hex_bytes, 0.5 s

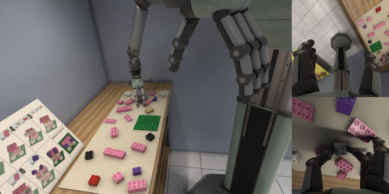R -100 520 992, 1 100 0, 10 0 -99, 27, tips 0 -23 145, 23 85 141, 0 21 146, -23 80 144. L 91 102 263, 0 100 0, -61 0 79, 126, tips 0 76 145, 23 -74 147, 0 -74 147, -23 -74 147. Base. Camera 555, -5 46 88, 99 11 0

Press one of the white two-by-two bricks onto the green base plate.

899A3B61F80A7F04FFE768008008008007D28188008008008007F48078047FC807800800800000800800800800800800800800800800800800800800800
